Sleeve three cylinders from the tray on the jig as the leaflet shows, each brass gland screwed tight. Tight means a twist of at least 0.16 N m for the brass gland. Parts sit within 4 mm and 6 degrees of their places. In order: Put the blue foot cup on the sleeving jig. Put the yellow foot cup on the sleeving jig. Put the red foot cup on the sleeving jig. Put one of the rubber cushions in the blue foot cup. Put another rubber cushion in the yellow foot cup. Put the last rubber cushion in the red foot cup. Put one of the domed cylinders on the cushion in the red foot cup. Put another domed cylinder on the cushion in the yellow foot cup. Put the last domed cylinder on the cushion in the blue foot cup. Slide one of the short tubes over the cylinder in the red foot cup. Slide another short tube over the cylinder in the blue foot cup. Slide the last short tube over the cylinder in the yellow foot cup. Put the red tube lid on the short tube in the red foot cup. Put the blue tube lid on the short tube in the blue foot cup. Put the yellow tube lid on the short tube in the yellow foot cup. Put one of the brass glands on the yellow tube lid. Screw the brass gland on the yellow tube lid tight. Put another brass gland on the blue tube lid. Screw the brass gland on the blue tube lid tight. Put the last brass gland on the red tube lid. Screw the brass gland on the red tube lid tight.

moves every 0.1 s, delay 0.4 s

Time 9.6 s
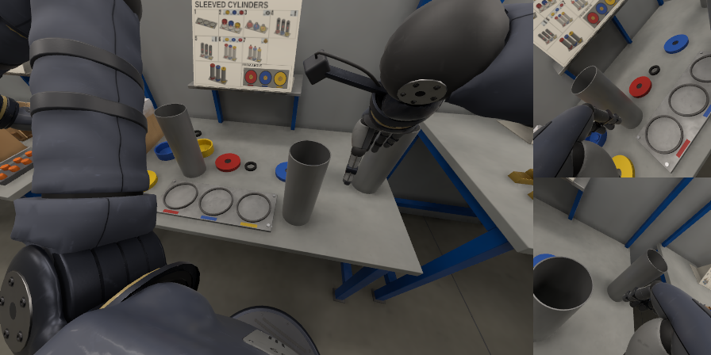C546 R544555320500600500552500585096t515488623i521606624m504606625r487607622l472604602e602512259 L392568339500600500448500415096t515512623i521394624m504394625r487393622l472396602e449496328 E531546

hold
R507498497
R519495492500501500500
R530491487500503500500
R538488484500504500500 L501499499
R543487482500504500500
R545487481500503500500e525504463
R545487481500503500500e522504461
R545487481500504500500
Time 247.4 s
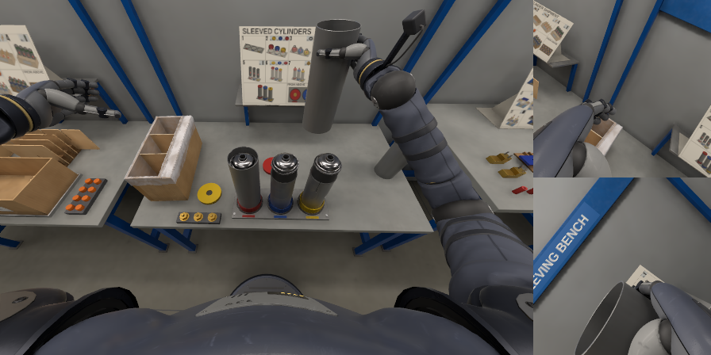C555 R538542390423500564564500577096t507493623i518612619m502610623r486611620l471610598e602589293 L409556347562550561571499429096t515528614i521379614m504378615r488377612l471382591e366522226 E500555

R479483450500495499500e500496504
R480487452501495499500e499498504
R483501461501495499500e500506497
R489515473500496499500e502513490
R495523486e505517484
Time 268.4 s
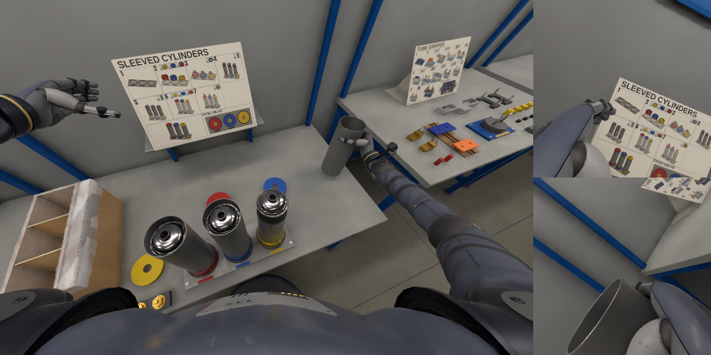C555 R587628403423500564564501577096t516490623i519610621m502607626r486608621l470609599e605599281 L409556347562550561571499429096t515528614i521379614m504378615r488377612l471382591e366522226 E500555

R487457493500494500500
R481453491500492500500
R477448490500491500500
R473447488501491499500
R472448487501490499500
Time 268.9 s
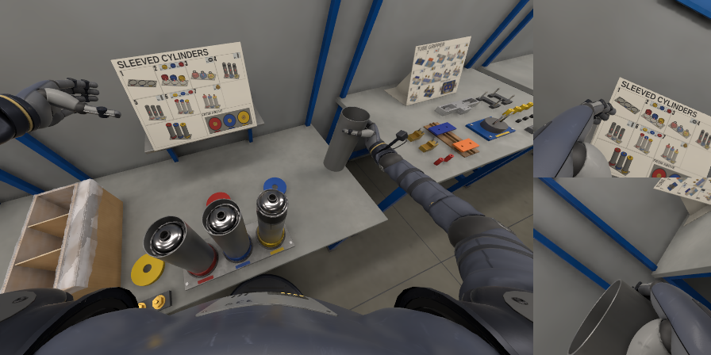C555 R585615403419500559559500581096t514491623i519610621m502607625r486608621l471609599e612593279 L409556347562550561570499429096t515528614i521379614m504378615r488377612l471382591e365522226 E500555

R470450486500490500500
R468452485500490500500
R464456482501489499500
R462459481501489499500
R460462479500490500500
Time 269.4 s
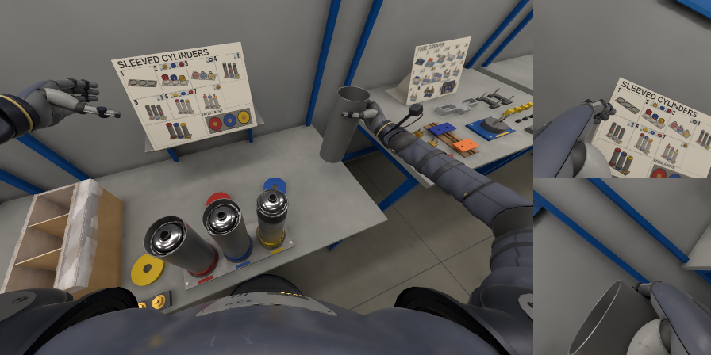C555 R571588397410500543543501590096t514491623i519610621m502607625r486608621l471609599e623576278 L409556347562550561570499429096t515528614i521379614m504378615r488377612l471382591e366522226 E500555

R459464478500490500500
R457468477501489499500
R457470477501489499500
R456472476501490500500
R456474475501490500500
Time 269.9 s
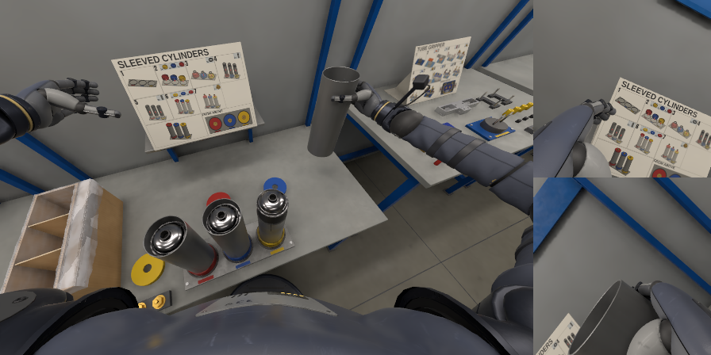C555 R550569386403500524524501597096t514491623i519610621m502607625r486608622l471609599e626563280 L409556347562550561571499429096t515528614i521379614m504378615r488377612l471382591e366522226 E500555

R456476474500490499500
R457475472500490499500
R460475468501489499500
R463475466501489499500
R467474463500489500500
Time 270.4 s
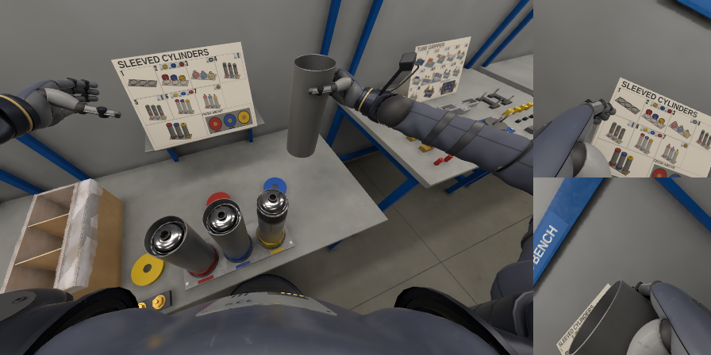C555 R525557373400500505505501600096t514491623i519610621m502607625r486608622l471609599e624555286 L409556347562550561571499429096t515528614i521379614m504378615r488377612l471382591e366522226 E500555

R472475459500488500500
R478476454501488499500
R485476452501489499500
R493477450500489499500e507476487
R499479449500489499500e509474482
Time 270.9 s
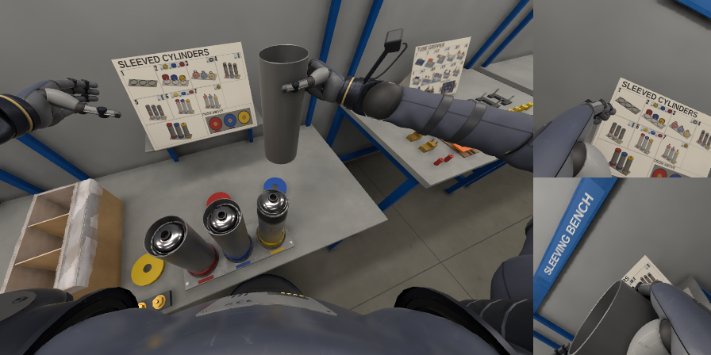C555 R506546354401499483483501599096t514491623i519610621m502607625r486608622l471609599e621546290 L409556347562550561570499429096t515528614i521379614m504378615r488377612l471382591e366522226 E500555

R502482449501490500500e509473479
R503486451501490500500e509478479
R502494457500490499500e508488483
R502504466500491499500e505496489
R501515482500493500500e502503498
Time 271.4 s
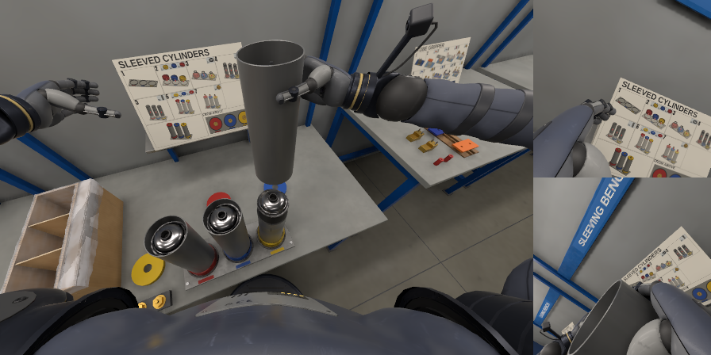C555 R502536327407500463463500593096t514491623i519610621m502607625r486608622l471609599e625535283 L409556347562550561570499429096t515528614i521379614m504378615r488377612l471382591e366522227 E500555

R501520496501496500500e499507504
R501514502501498499500e498505504
R500503501e498500502
Re498497501
hold
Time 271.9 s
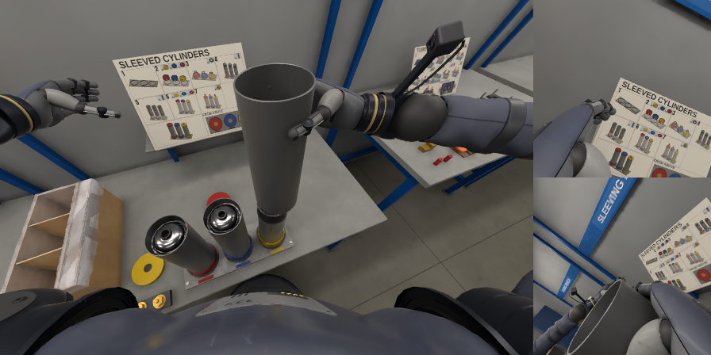C555 R503541311413500450450500587096t515491623i519610621m502607625r486608622l471608600e627535279 L409556347562550561570500429096t515528614i521379614m504378615r488377612l471382591e366522227 E500555

hold
hold
hold
R500496499
hold
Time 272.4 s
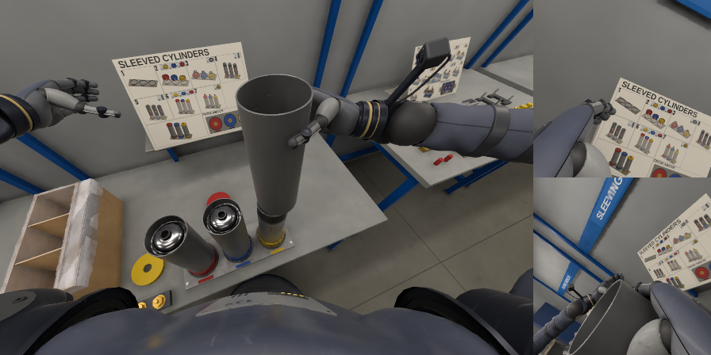C555 R503542312414500450450500586096t514491623i519610621m502607625r486608622l471609600e627536280 L409556347562550561570499429096t515528614i521379614m504378615r488377612l471382591e366522227 E500555

R499496497
hold
hold
R496504507
R492510514
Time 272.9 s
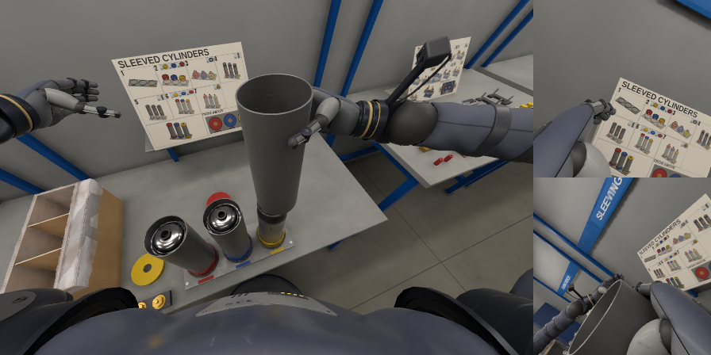C555 R503542312414500450450500586096t514491623i519610621m502607625r486608622l471609600e627535279 L409556347562550561571499429096t515528614i521379614m504378615r488377612l471382591e366522227 E500555

R493514511e492509514
R497515503e497508506
R500515498e498509503
R501513496e499509502
R501511496e500506501
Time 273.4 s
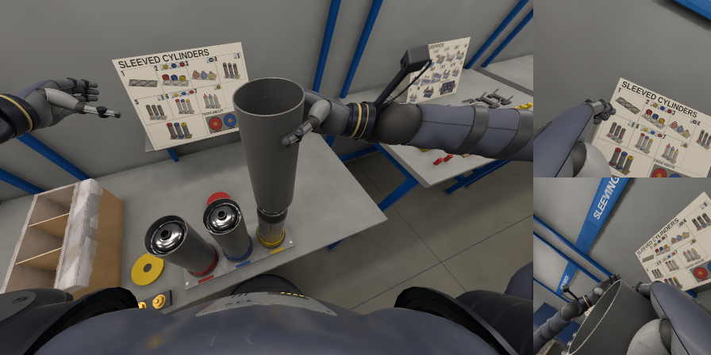C555 R501546316414500450450500586096t515491623i519610621m502607625r486608622l471608600e625537283 L409556347562550561571500429096t515528614i521379614m504378615r488377612l471382591e366522227 E500555

R500510497e499505501
R499510499e500506501
R499509499e500506501
R500509497501500500500e499506501
R502510496e500507500
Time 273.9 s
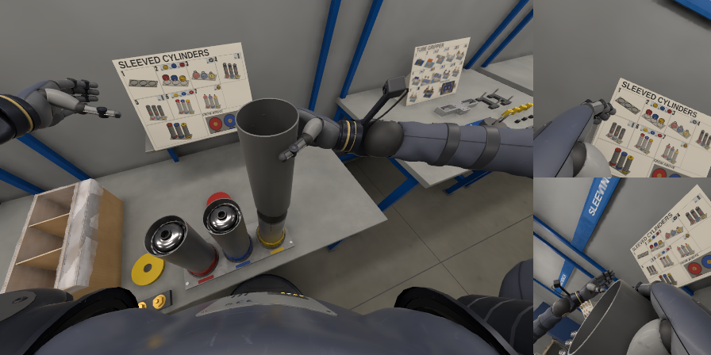C555 R501556316414500450450500586096t514491623i519610621m502607625r486608622l471608600e625543285 L409556347562550561571500429096t515528614i521379614m504378615r488377612l471382591e366522227 E500555

R503512496501500501500e501510498
R504514497501500502500e501511498
R505520496501500502500e501514497
R506526496502500502500e501518496
R506533496502500502500e498521498
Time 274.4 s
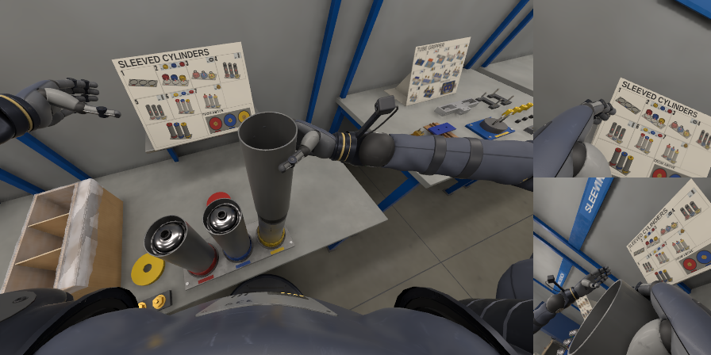C555 R501564316413500450450499587096t515491623i519610621m502607625r486608622l471608600e625550285 L409556347562550561570499429096t515528614i521379614m504378615r488377612l471382591e366522227 E500555

R504537496501500502500e495522501
R502540496e493522503
R500539497e491520505
R499538498
R499538498
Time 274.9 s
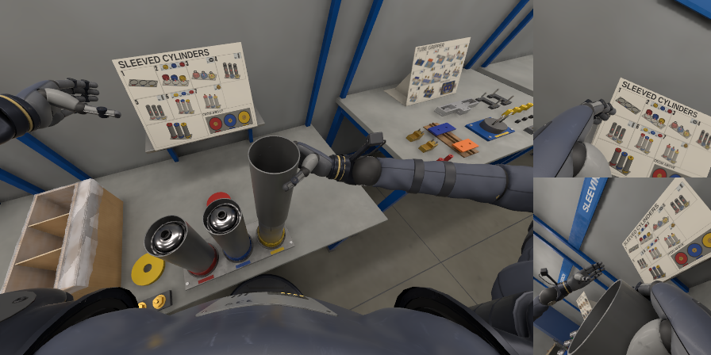C555 R504579315413497450450496587096t515491623i518610621m502607625r486608622l471608600e625558284 L409556347562550561570499429096t515528614i521379614m504378615r488377612l471382591e366522227 E500555

R499538497
R499536497
R499531498
R499525498
R499518498
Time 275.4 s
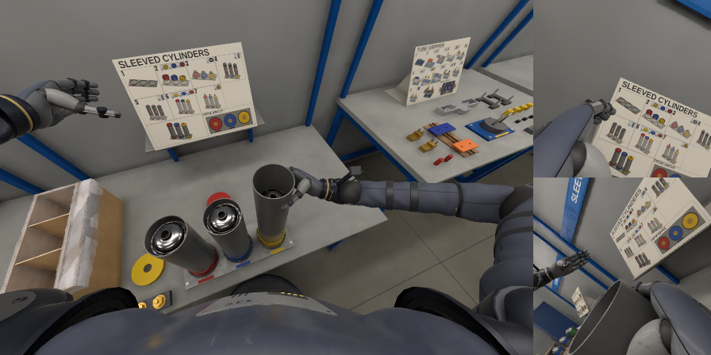C555 R504606314413497450450495587096t515491623i518610621m502607625r486608622l471608600e619573286 L409556347562550561571499429096t515528614i521379614m504378615r488377612l471382591e366522227 E500555

R499512498
R500508498
R500506498
R499505499
R499504499
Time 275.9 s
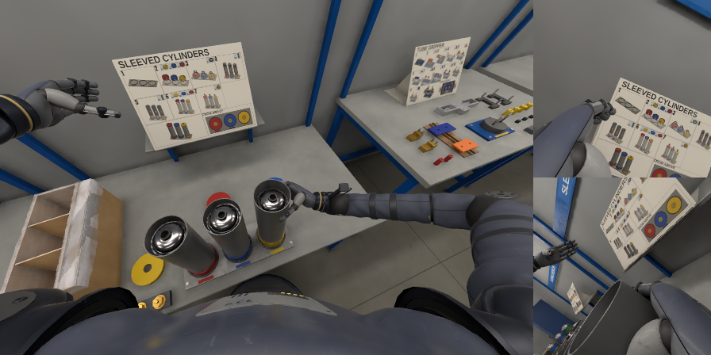C555 R504621314413497450450495587096t515491623i518610621m502607625r486608622l471608600e615581287 L409556347562550561571499429096t515528614i521379614m504378615r488377612l471382591e366522227 E500555

hold
hold
Rt499532501l500495503
hold
R500497500500500499500
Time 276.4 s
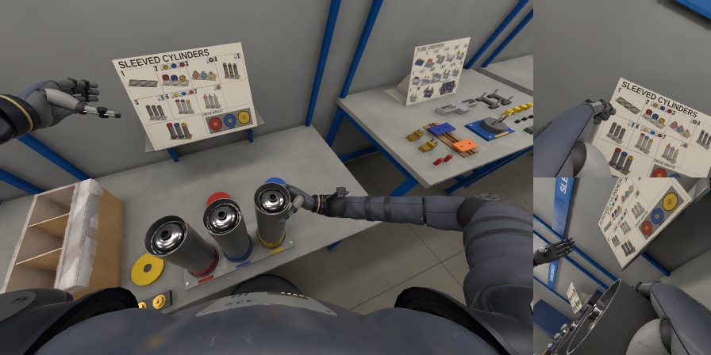C555 R504624315413497450450494587096t517491623i519610621m502607625r487608622l472608600e613584288 L409556347562550561571500429096t515528614i521379614m504378615r488377612l471382591e366522227 E500555

Rt498532501r501493502l500498501
hold
R499498499
R500497499
hold
hold
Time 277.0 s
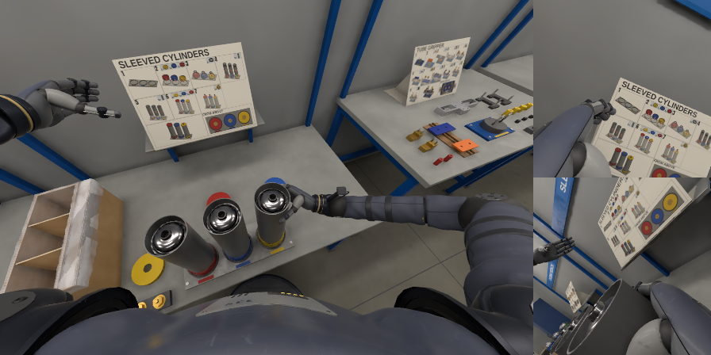C555 R504624315413497450450495587096t516491623i519611620m502608625r487608622l472607600e613583288 L409556347562550561570499429096t515528614i521379614m504378615r488377612l471382591e366522227 E500555

Ri501478506m502483501r501492502l500499501
Rt500530502i501479506m502484501 Lt500501499i500499499m500499499r500499499l500499499
R500500500t498514502i501490503m501492501r501496501l500499501 Lt500504497i500497497m500497497r500497497l499497497
Rt500499500i500499500m500501500r500501500l500500499
Rt500499500i500501499m500502499r500502499l500501499
Rt500498500i500503498m500503498r500503498l500501499 Lm500499500
Rt501499500i500504497m500504497r500504497l501503498
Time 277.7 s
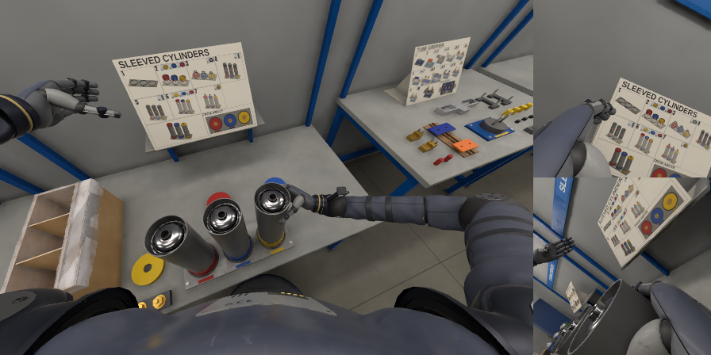C555 R504624315413497450450495587096t515491623i519611620m502608625r486608622l471609599e613583288 L409556347562550561570500429096t515530613i521378613m504377614r488376611l471381590e366522227 E500555

Rt501495498i501510494m501508495r500508495l501507494
R499502499t502487493i501515490m501511492r501512491l500512489
Rt505483488i502512491m501509493r501508494l499509492
Rt500489492i501505496m501505496r501505496l499504496
Rt496499498i501498502
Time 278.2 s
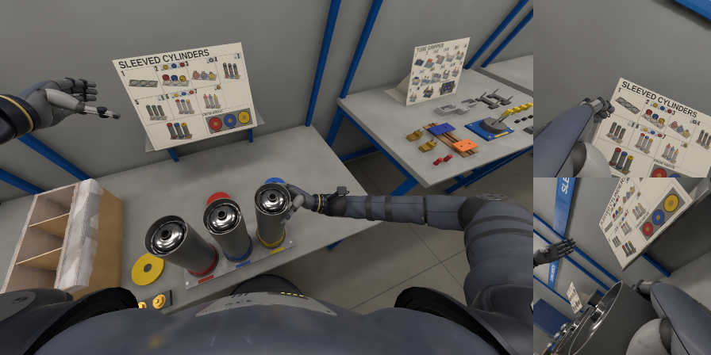C555 R504624315414497450450494586096t514483621i519616617m502613622r486614618l472611597e613583288 L409556347562550561571500429096t515532611i521376611m504375613r488374609l470379588e366522227 E500555

R503495501498500500500t497503502i501495505 L503507498499501501500
R507485503495500498500i501495505 L507519496497502503500
R508473504496500498500t501501500 L510530494496502505500
R506463504498500499500i500498501 L513538492495503506500
R504456502 L515543491494505507500
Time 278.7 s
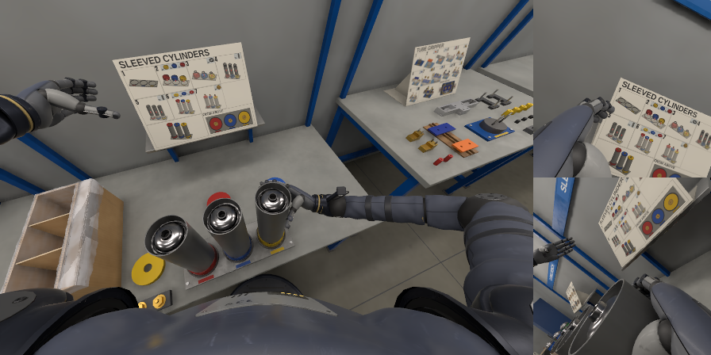C555 R504623315413497450450496587096t514471613i521625611m504622616r488622612l471618591e614582288 L409557347562550560570500429096t515532611i521376611m504375613r488374609l470379588e366523227 E500555

R502451501 L515547492493506508500
R507453503502499498500 L514548495493507508500
R516459506504499494500 L513549497494509508500
R529469511505500490500 L512549498494511508500
R540478515507500488500 L512549499494512508500
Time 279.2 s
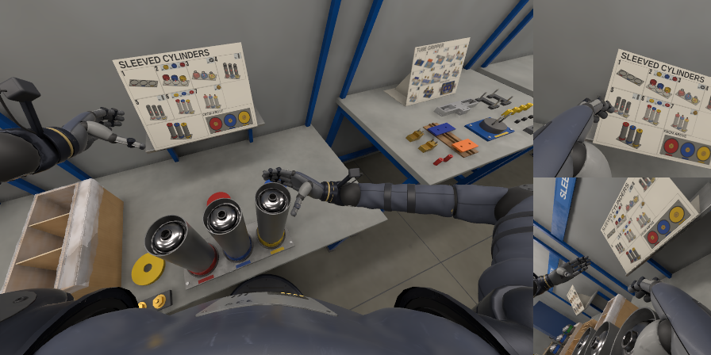C555 R507605316413496450450500587096t515472614i521621614m504622616r488622612l471618591e620572286 L416577343559562551565500424096t515532611i521376611m504375613r488374609l470379588e364529232 E500555

R546484517509500486500 L512549500495513509500
R547486518509499485500 L511549501496513509500
R547486518509499485500 L511549502496514509500
R547487518509499485500 L511549503496514509500
R547487518508499485500 L510549503497514510500
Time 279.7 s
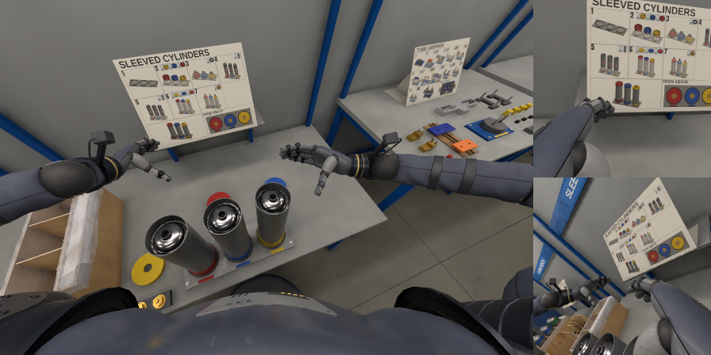C555 R524587323415519451451500587096t515472614i521621614m504622616r488622612l471618591e630548276 L423608341556577530546500411096t515532611i521376611m504375613r488374609l470379588e361548244 E500555

R547487518508499484500e503487487 L510548503498515510500
R547487518509499484500 L511547503498515510500
R547487517509499485500 L511546504499515510500
R547487517509500485500 L511545504500515510500
R546487518509500484500 L511543504500515510500
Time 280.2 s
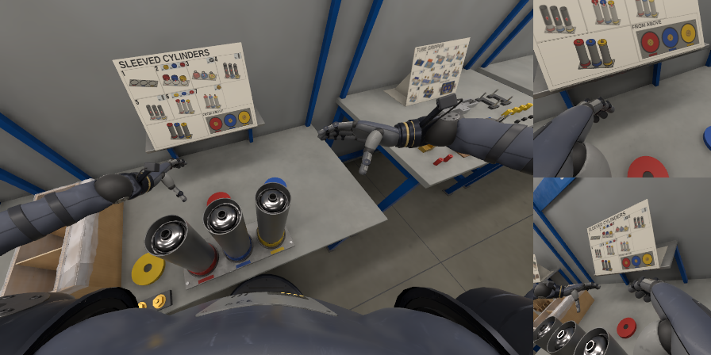C555 R548581332423547456450500587096t515472614i521621614m504622616r488622612l471618591e634540266 L428633342549587511523500403096t515532611i521376611m504375613r488374609l470379588e363565250 E500555

R545488517508499484500 L511541505500514510500
R543489516508499485500 L511537506501514510500
R536492514507499487500 L511530508502515510500
R527497510506499490500 L512521510503515510500
R516500506504499493500 L512509514503514510500
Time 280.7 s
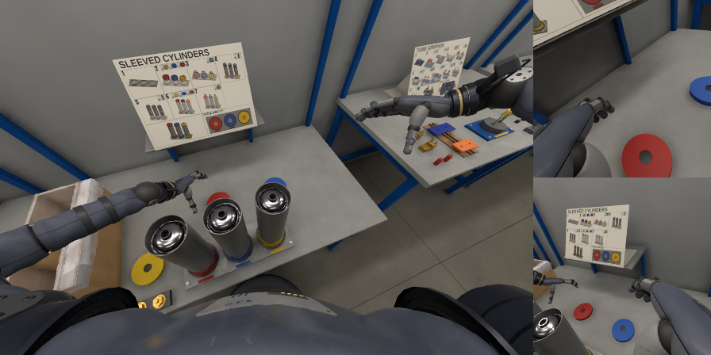C555 R577574343443576468451500587096t515472614i521621614m504622616r488622612l471618591e635536261 L435661344531595497491499400096t515532611i521376611m504375613r488374609l470379588e372584262 E500555

L511498519503514510500
L508506516504513509500
R500501500 L505528508504511508500e515509515
L502538502503508506500
L501533500503506504500
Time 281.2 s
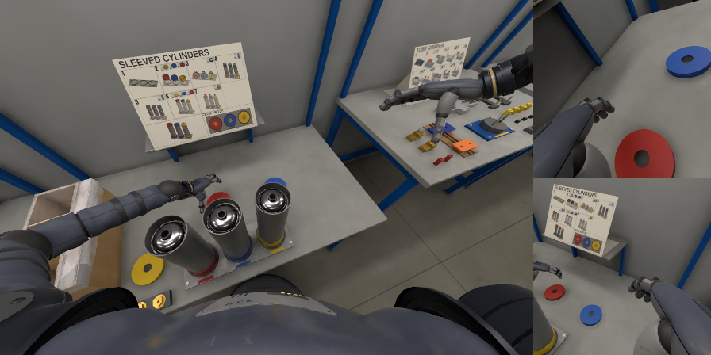C555 R590573348456586474450500586096t515472614i521621614m504622616r488622612l471618591e634534262 L440670351511599495463500407096t515532611i521376611m504375613r488374609l470379588e380589274 E500555

L500522499502504503500
L500509499
L500501500
hold
hold
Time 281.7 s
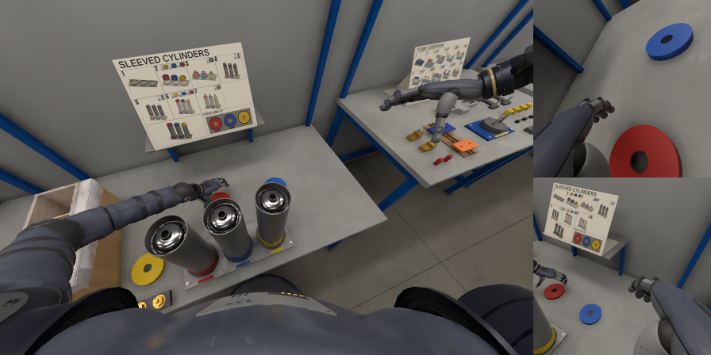C555 R590573348457586474450500586096t515472614i521621614m504622616r488622612l471618591e634534262 L442686353500600500450500414096t515532611i521376611m504375613r488374609l470379588e388595279 E500555

hold
hold
R499500501
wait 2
L500501500
L500508500
L501515500
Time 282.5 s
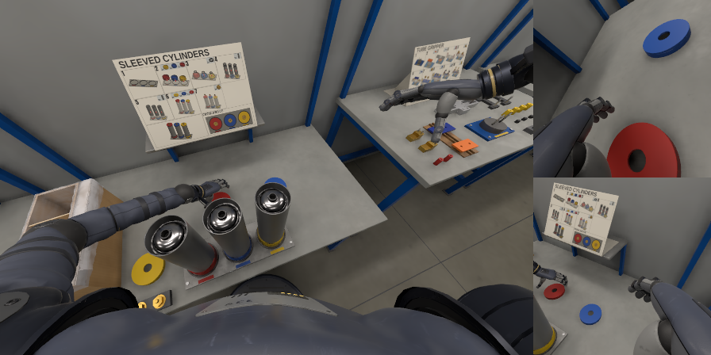C555 R590573348457586474450500586096t515472614i521621614m504622616r488622612l471618591e634534262 L442686353500600500450500414096t515532611i521376611m504375613r488374609l470379588e388595279 E500555

L501517500
L501516500
L500513499
L500510499
L500506500
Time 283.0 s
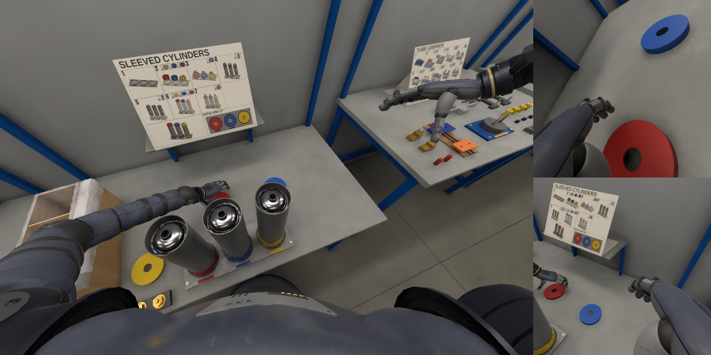C555 R590573348457586474450500586096t515472614i521621614m504622616r488622612l471618591e634534262 L442691353500600500450500414096t515532611i521376611m504375613r488374609l470379588e390597280 E500555

hold
hold
hold
Lt500495503i500504503m500505504r500505504l501505505
hold
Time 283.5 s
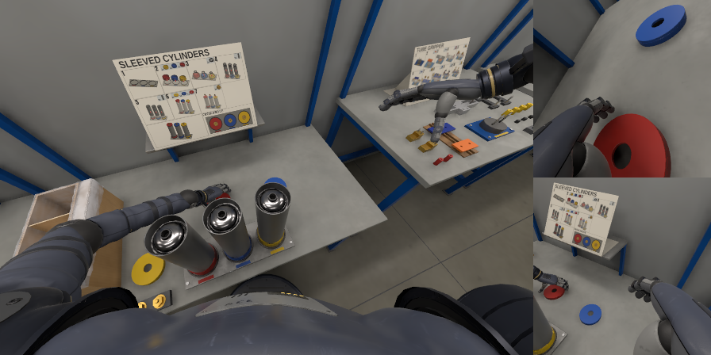C555 R590573348457586474450500586096t515472614i521621614m504622616r488622612l471618591e634534262 L442696353500600500450500414096t515532611i521376611m504375613r488374609l470379588e393599281 E500555

Lt500495503i500503503m500505504r500505504
Li500503503m500505504r500505504l501504504
Lt500499501i500504503m500505504r500505504l500504504
Lt500501500i500505504m500506504r500506504l500504504
Lt500505497i500505503m500506503r500506504l500505504
Li500505503m500506503r500506503l500505503
Li500506504m500505503r500506503l500504503
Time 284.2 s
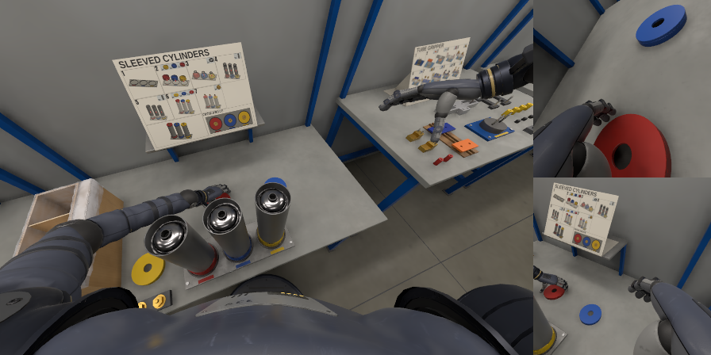C555 R590573348457586474450500586096t515472614i521621614m504622616r488622612l471618591e634534262 L442696353500600500450500414096t515527614i521379615m504381618r488380614l472384593e393599280 E500555

Lm500499500r500506503l500504503
Li500505503m500498499r500505502l500504503
Li500506503r500505501l500506504
Lt500497502i500504502m500504502l500503502
Lt500493504i500506502m500506502
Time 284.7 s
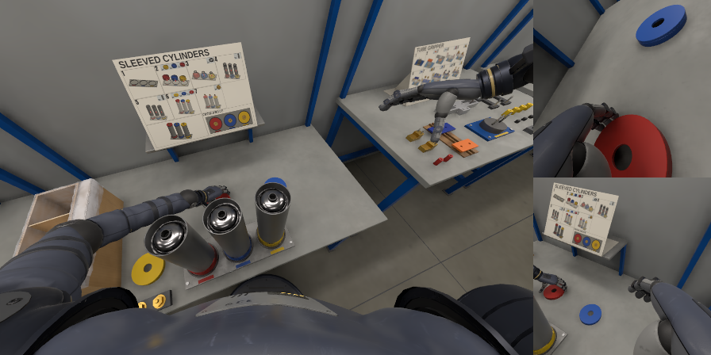C555 R590573348457586474450500586096t515472614i521621614m504622616r488622612l471618591e634534262 L442696353500600500450500414096t515531612i521388621m504389623r488390620l472392600e393599280 E500555

Lt500489506i500507502m500507502
hold
Lt500490504i500507502m500505501r500502500l500502501
L500500500t500491504i500510504m500505502r500504500l500503502
Li499511503
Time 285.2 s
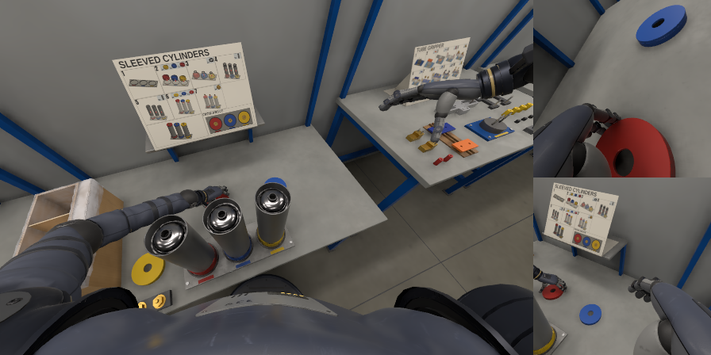C555 R590573348457586474450500586096t515472614i521621614m504622616r488622612l471618591e634534262 L442696353500600500450500414096t516527615i521394624m504392624r488396622l472397603e393599280 E500555

Lt499492503i499513504m500506501
Li499511503m500504500
Li500510503r500502500
hold
L500497499
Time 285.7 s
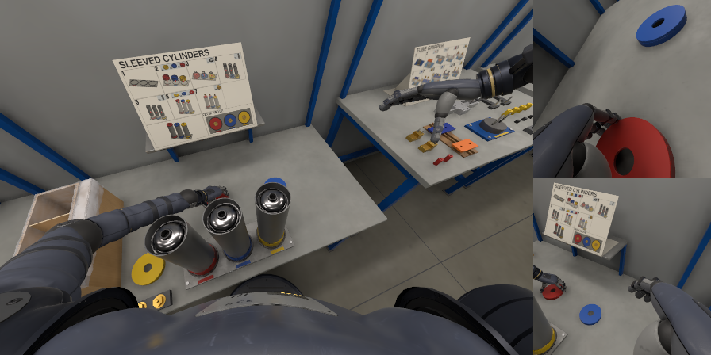C555 R590573348456586474450500586096t515472614i521621614m504622616r488622612l471618591e634534263 L442695353500600500450500414096t516523617i521394624m504396626r488399622l472401605e393599281 E500555

L500487499500501500500
L500474500500503500500t499492503i499511503
L499464500500505500500t500495502i500502501r500502500
L501456499500507500500t500496502i500499500m500501501l500499500
L502452497499508499500t500509497i500492498m500503500r500503500l500503501
L502469497499506499500t500509497i500497498m500504499r500505500l500504502
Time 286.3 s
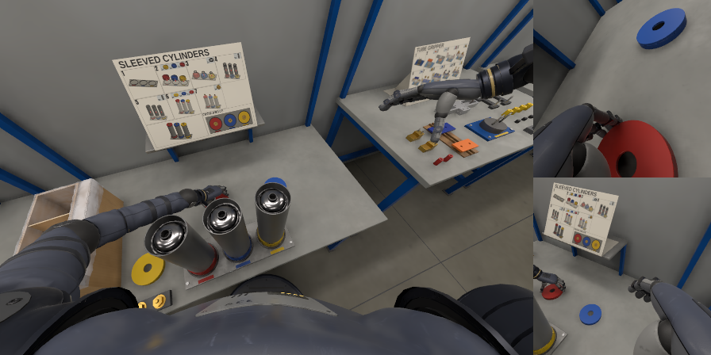C555 R590573348456586474450500586096t515472614i521621614m504622616r488622612l471618591e634534262 L442691353500600500449500414096t515516619i521404627m504398626r488401621l472401605e389596280 E500555

L501490499i500497498m500503499r500505500l500501501
L500500500t500503498m500504500r500505500
L500500501500500500500m500505500r500505500l500504502
L500500500m500505500r500505500l500505502
Lt500505497m500505500r500505500
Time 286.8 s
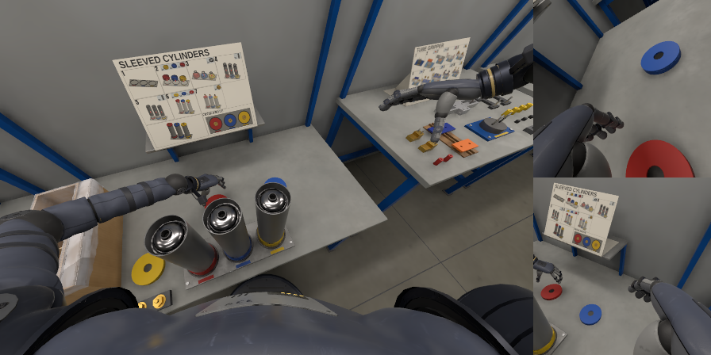C555 R590573348456586474450500586096t515472614i521621614m504622616r488622612l471618591e634534263 L442672352500600500439500421096t515522618i521403627m504402625r488406621l472404607e382585280 E500555

L500500500t500505497i500492498m500505500r500505500l500504501
Lm500505500r500505500l500506501
Lm500505500r500505500l500506500
Lm500505500r500505500l500505500
Lm500505500r500505500l500505500
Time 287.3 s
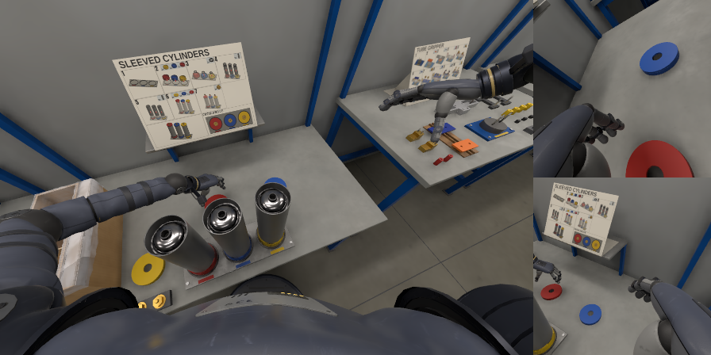C555 R590573348457586474450500586096t515472614i521621614m504622616r488622612l471618591e634534262 L442672352500600500439500421096t515526615i521405627m504409625r488413621l472409609e382585280 E500555

Lm500505500r500505500l500506500
Lm500505500r500505500l500505500
Lm500505500r500505500l500505500
Lm500505500r500505500l500505500
Lm500505500r500505500l500505500
